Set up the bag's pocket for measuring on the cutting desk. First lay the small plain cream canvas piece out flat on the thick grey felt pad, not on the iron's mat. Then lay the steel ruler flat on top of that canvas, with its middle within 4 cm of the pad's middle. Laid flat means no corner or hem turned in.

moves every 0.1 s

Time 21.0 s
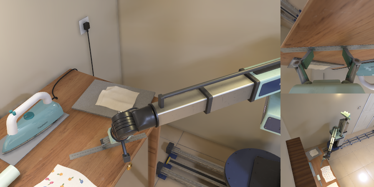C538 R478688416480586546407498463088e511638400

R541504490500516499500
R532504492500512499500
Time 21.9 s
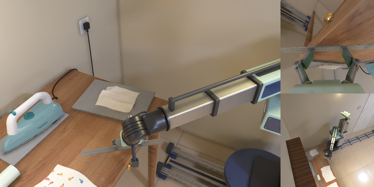C538 R489688413486587548403498476087e519638396

R506478501500485499500
R511473501500479499489
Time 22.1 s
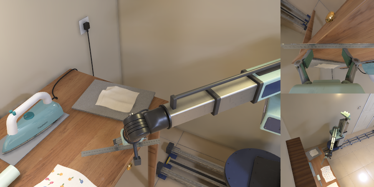C538 R489685413484587547405499469086e521635396

R517479502500470499500
R520488502500463499491
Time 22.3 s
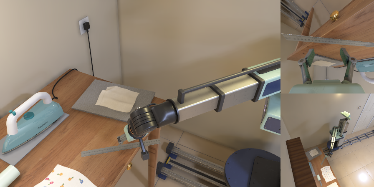C538 R492681413477587544411500454077e528631399

R523495502499459499500
R526498502499457499491
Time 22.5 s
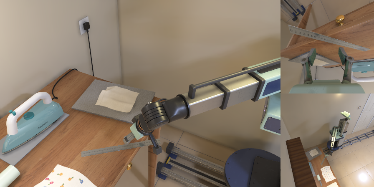C538 R496679414468587537425500434068e537630403

R529500502500457499500
R530500502500457500492
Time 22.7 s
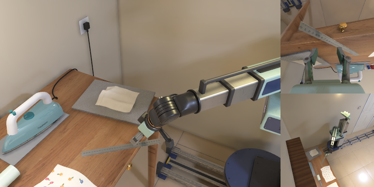C538 R501679414460588527445500416059e547629409

R531500502500457499500
R531499502499457499491
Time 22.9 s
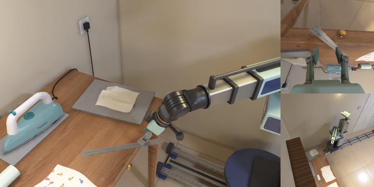C538 R506679414455588515469500405051e555629415

R531499503499457499500
R529499502499459499500
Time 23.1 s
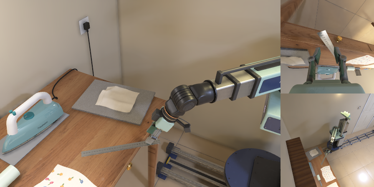C538 R512679415453588503494500400042e562629422

R520500502500471500500
R510500500500485500500
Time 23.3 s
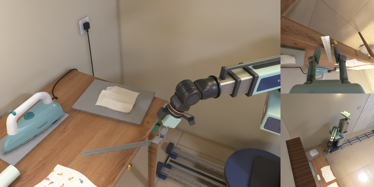C538 R516679415453588492516500401042e566629428

hold
hold
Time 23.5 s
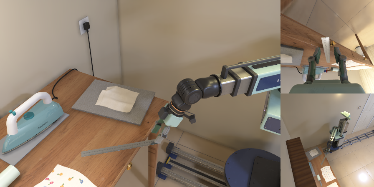C538 R517679415454588490520500402042e567629429

hold
R499509502500498500500
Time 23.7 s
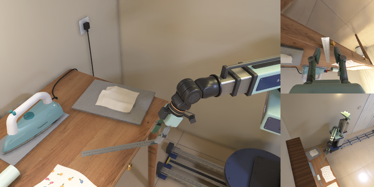C538 R517679415454588490520500402042e567629429

R498518503500496500500
R497521503500496500500
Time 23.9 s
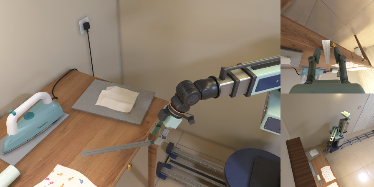C538 R517683416454588489523500403042e567631429

R498518502
R499513501500499500500
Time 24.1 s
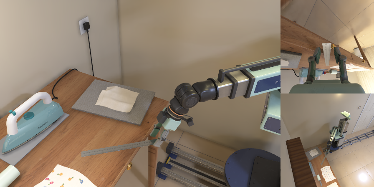C538 R516686416454588489524500403042e566634430

R500510501
hold
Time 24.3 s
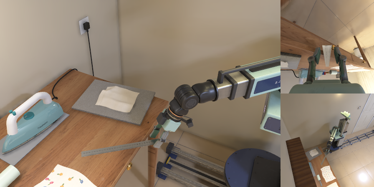C538 R516687416454588488524500403042e566635430

hold
R500501500
R500501500500500500467
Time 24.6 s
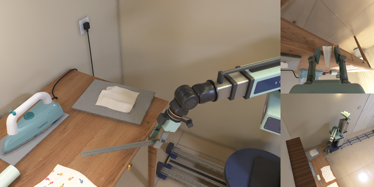C538 R516688416454588488524500403042e566636430

hold
R500500500
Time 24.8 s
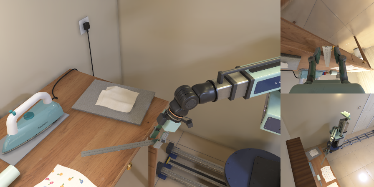C538 R516688416454588488524500403036e566636430

hold
hold
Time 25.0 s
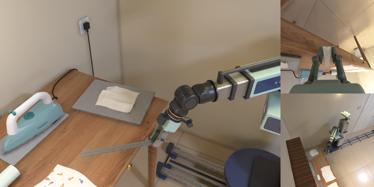C538 R516688416454588488524500403025e566636430

hold
R500499500
R500494500
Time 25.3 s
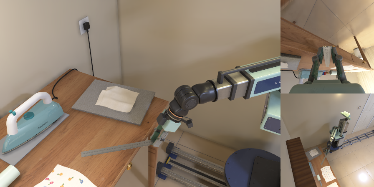C538 R516688416454588488524500403025e566636430

R500488500
R500480501
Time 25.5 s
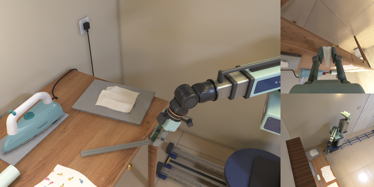C538 R516686416455588488524500403025e566635430

R499474502
R498470506
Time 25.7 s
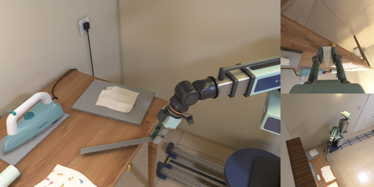C538 R516682416455588488524500403025e566631431

R497471509
R497480508
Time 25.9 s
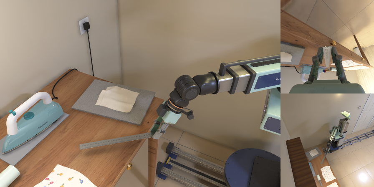C538 R516677418455588488524500403025e565627432

R498490504
hold
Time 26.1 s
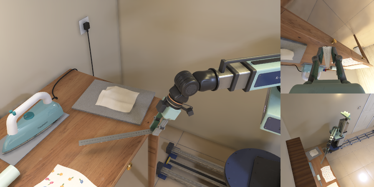C538 R515674419455588488524500403025e565625433

hold
R495499515500495500500
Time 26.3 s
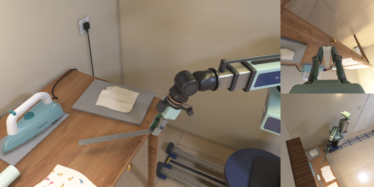C538 R515674419455588488524500403025e565625433

R489499531500490500500
R483498548500484500500
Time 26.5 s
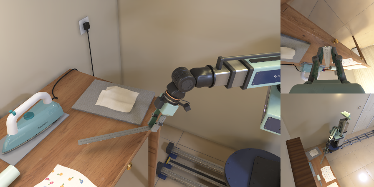C538 R513674425456588485531500405025e563625437

R480497556500481501500
R478497562500480501500
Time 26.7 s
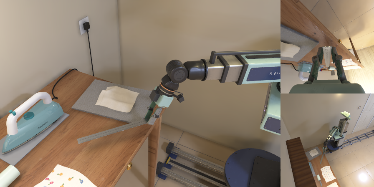C538 R509673435458588480543500410025e559624447

R478497564500479501500
R478498564501479500500
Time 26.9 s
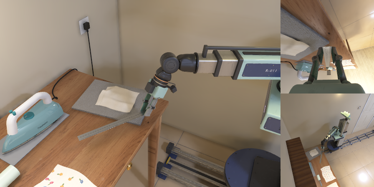C538 R505673447461588474554499416025e554624459

R478498564501479500500
R477499564501480500500
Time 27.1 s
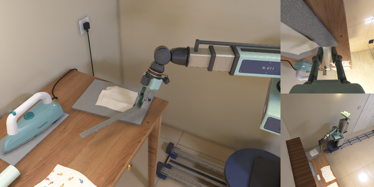C538 R502673458465588470565500424025e548623471

R477500565500480501500
R477500565500481501500
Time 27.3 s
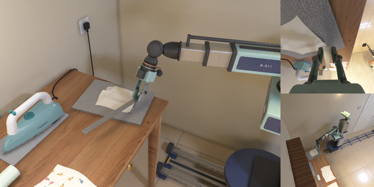C538 R497673470468588465574500432025e542623482

R478501565500482500500
R478502565501482500500
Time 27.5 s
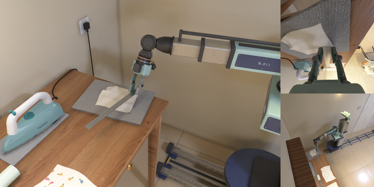C538 R493673481472588462581500441025e535623494

R478503564500482500500
R478503564500483500500
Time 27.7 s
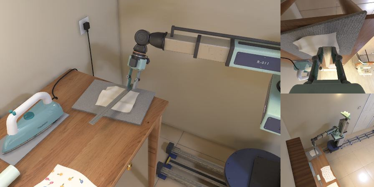C538 R489673492477588459587500451025e528624505

R479505562500483500500
R482511553500486500500
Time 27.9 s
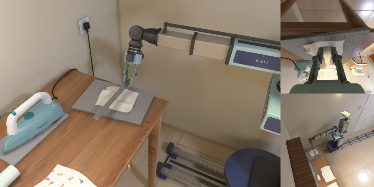C538 R486674503481588457592500460025e521624517

R486517541500489500500
R491521525500493500500
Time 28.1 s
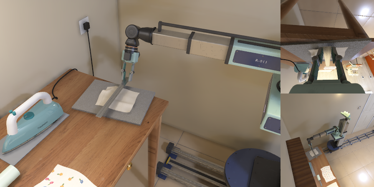C538 R483678510484588456594500466025e516627525

R496522513
R499519505
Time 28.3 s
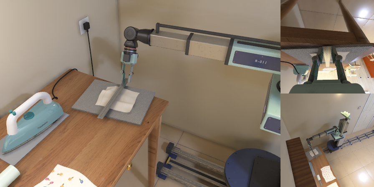C538 R483682512485588455595500468025e514630528

R500514502
R500508501
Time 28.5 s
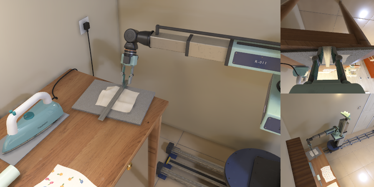C538 R483684512485588455595500468025e514633528

hold
R500501500
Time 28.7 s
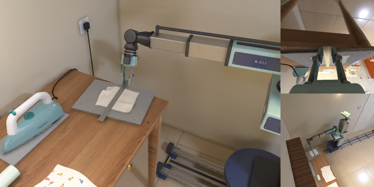C538 R483684512485588456595500467025e514633528

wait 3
R500500500500500500525
hold
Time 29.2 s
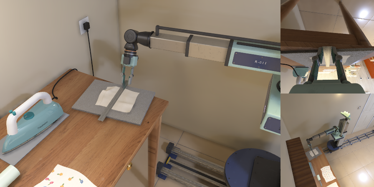C538 R483684512485588456595500467025e514633528

hold
hold
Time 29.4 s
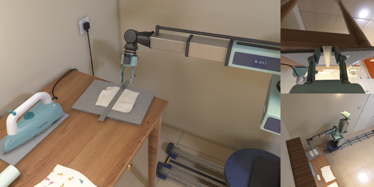C538 R483684512485588456595500467050e514633528

hold
hold
R500498500
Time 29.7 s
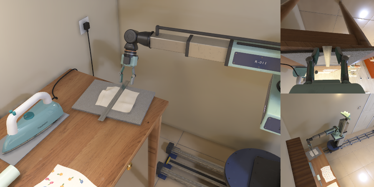C538 R483684512485588456595500467050e514633528

R500490502
R501479505500500500504
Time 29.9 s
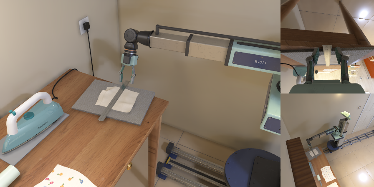C538 R483683513485588456595500467050e514633528

R503465510
R505454514500500500514
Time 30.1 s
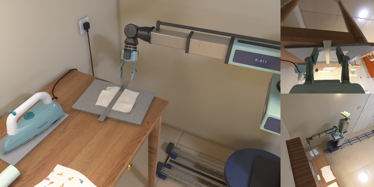C538 R483676515485588456595500467057e515628530

R506447518
R507444520500500500506
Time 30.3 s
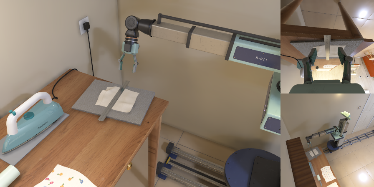C538 R484666518485588456595500467067e516620532

R507448520
R506455517
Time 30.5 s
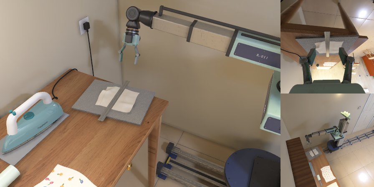C538 R486657522485588456594500467070e517611535

R504472511
R502486505
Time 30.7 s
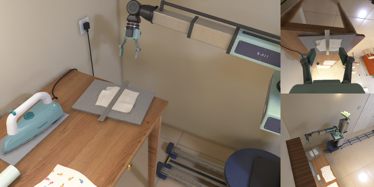C538 R486652523485588456595500467070e517606538

hold
hold
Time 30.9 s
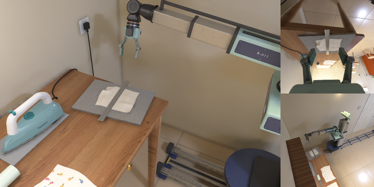C538 R486652523485588456595500467070e517605538

hold
hold
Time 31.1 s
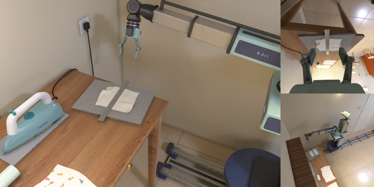C538 R486652523485588456595500467070e517605538

hold
hold
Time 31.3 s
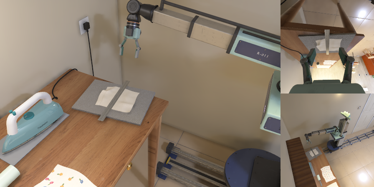C538 R486652523485588456595500467070e517605538

hold
hold
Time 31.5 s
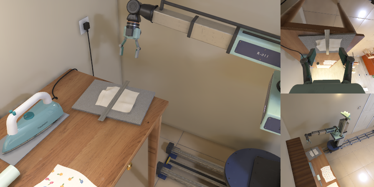C538 R486652523485588456595500467070e517605538

done
